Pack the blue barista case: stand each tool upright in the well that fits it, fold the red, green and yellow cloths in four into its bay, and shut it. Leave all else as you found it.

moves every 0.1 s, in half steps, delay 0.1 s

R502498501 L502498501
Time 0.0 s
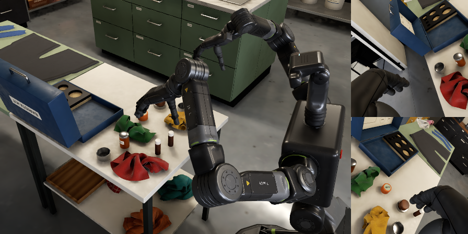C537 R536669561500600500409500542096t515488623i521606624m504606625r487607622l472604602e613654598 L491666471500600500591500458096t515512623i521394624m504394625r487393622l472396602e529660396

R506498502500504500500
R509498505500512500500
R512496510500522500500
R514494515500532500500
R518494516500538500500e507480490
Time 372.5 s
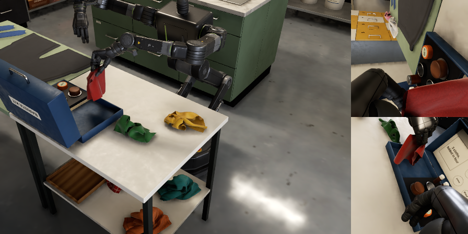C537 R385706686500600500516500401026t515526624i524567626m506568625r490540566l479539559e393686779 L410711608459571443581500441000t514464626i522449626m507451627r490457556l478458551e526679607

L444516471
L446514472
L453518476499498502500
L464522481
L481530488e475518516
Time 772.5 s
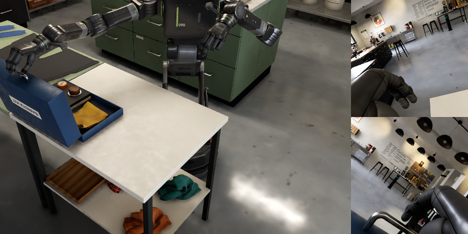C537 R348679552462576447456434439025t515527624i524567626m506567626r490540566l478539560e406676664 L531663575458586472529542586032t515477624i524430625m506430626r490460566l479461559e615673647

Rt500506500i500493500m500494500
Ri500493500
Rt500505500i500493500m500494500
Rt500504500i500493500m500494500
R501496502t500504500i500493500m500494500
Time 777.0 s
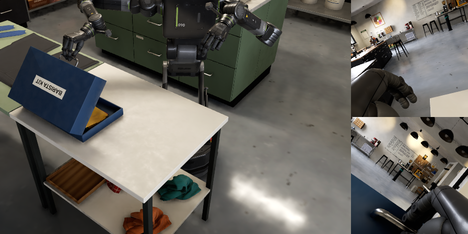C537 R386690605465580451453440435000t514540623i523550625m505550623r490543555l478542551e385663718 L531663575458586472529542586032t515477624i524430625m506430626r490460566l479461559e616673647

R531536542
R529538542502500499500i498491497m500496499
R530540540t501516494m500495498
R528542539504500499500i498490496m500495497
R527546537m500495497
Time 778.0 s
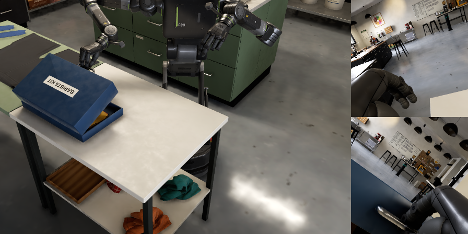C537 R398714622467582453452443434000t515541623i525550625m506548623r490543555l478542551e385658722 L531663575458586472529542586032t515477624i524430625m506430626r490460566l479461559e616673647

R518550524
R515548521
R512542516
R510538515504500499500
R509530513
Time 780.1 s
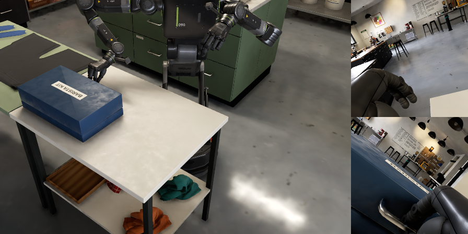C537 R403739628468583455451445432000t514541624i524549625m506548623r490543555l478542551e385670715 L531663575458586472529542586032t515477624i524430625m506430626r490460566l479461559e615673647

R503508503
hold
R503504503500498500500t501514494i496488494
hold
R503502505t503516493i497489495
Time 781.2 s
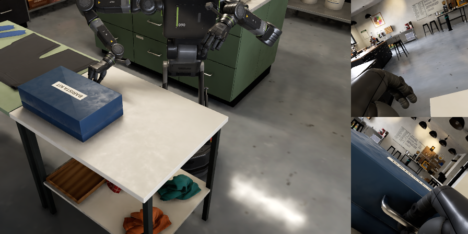C537 R403742629469584456451446432000t515541623i524552626m505549624r490543555l478542551e385671714 L531663575458586472529542586032t515477624i524430625m506430626r490460566l479461559e615673647

R506496508t500497500i499501499m500503500
Rt500490501i501512500m500510501r500498504l500499503
R505494506t500489501i501516500m501513501r500499503
R503490503i500512500m501511501r500498506l501498506
R503484503i499503500m501507501r500500504l500499503
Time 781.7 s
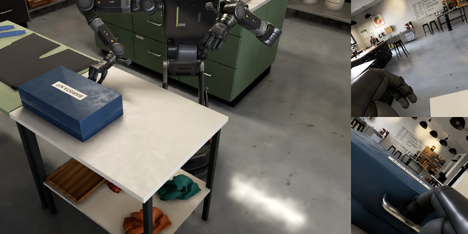C537 R404742630469584456451446432017t515531624i524566625m505560624r490542559l478541553e385670714 L531663576458586472529542586032t515477624i524430625m506430626r490460566l479461559e615673647

R502478501m501506502r500499503l500500503
R500474500t500499500i500498500m501506502r500500502l500500502
R500472500m501506502r500500502
R502468501502500499500r500500502
R504460501506500495500m500507501r500500502l501500501
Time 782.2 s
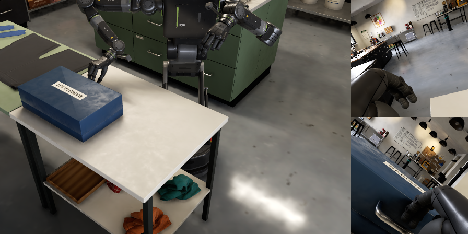C537 R404736630469584456451446432021t515528624i524566625m507564625r490541564l478540558e385667716 L531663576458586472529542586032t515477624i524430625m506430626r490460566l479461559e615673647

R503450503508500494500m500506501
R505448506510500493500m500506501r500500501
R507446506513500491500m500499500l500499501e506470531
R507458506m500497499e503480526
R505476504505500497500m500496499
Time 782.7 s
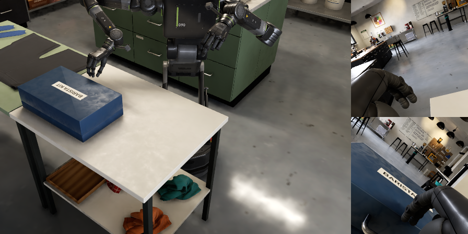C537 R405725631474589463448455428024t515528624i524566625m507569626r490541566l479539559e385659722 L531663576458586472529542586032t515477624i524430625m506430626r490460566l479461559e615673647

Rm500498500
hold
R500498500
B499501500
B493505500
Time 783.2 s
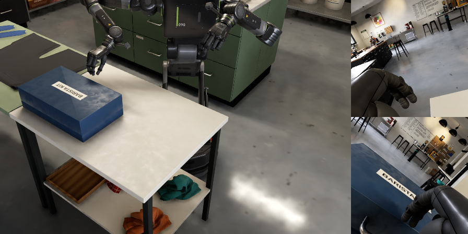C537 R405724632474590465448456427023t515528624i524566625m507566625r490541566l479539560e386658723 L531663576458586472529542586032t515477624i524430625m506430626r490460566l479461559e615673647

B481514500
B468524500
B459531500
B455533500
B458531500
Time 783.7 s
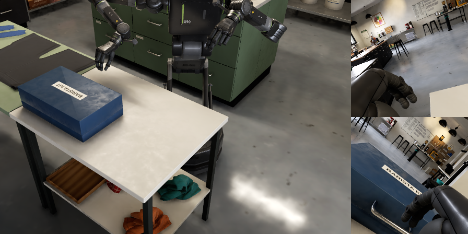C537 R416723646474590465448456427023t515528624i524566625m507566625r490541566l479539560e394657735 L542662590458586472529542586032t515477624i524430625m506430626r490460566l479461559e625673659

B466525500
B479516500
hold
hold
hold
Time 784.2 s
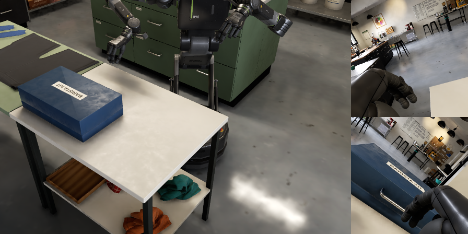C537 R425723659474590464448456427023t515528624i524566625m507566625r490541566l479539560e405658750 L551662603458586472529542586032t515477624i524430625m506430626r490460566l479461559e634673674

hold
hold
hold
hold
hold
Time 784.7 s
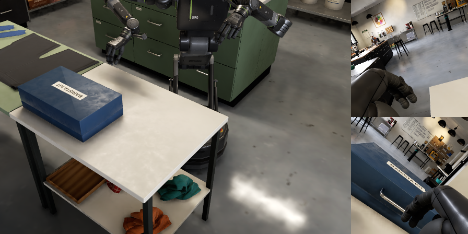C537 R424723658474590465448456427023t515528624i524566625m507566625r490541566l479539560e404658749 L551662602458586472529542586032t515477624i524430625m506430626r490460566l479461559e634673674

hold
hold
hold
hold
hold
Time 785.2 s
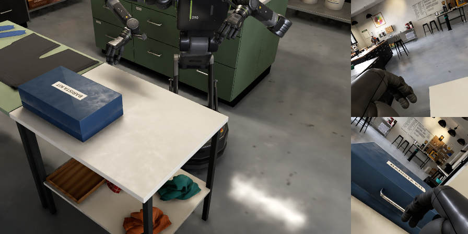C537 R424724658474590465448456427023t515528624i524566625m507566625r490541566l479539560e404658749 L550663602458586472529542586032t515477624i524430625m506430626r490460566l479461559e634673674

hold
hold
hold
hold
hold
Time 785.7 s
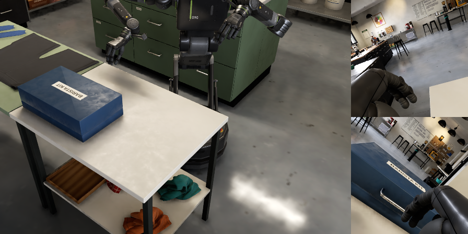C537 R424724658474590465448456427023t515528624i524566625m507566625r490541566l479539560e404658749 L550663602458586472529542586032t515477624i524430625m506430626r490460566l479461559e634673674

hold
hold
hold
hold
hold
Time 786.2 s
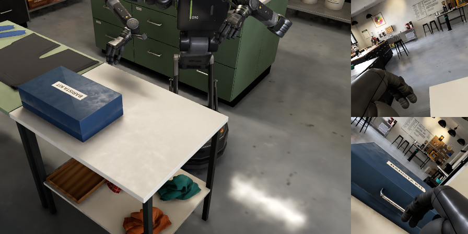C537 R424724658474590465448456427023t515528624i524566625m507566625r490541566l479539560e404658749 L550663602458586472529542586032t515477624i524430625m506430626r490460566l479461559e634673674

done
